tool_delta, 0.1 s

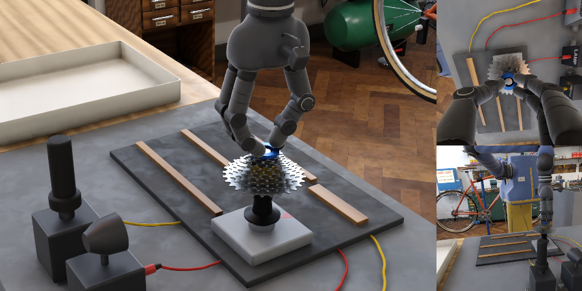R 69 450 867, 0 100 0, -93 0 -38, 14, tips 0 -19 177, 15 17 178, -15 18 178. Camera 630, 0 47 88, 100 -1 0

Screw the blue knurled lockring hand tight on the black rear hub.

R500500501500500482508t500495500i500506500m500505500
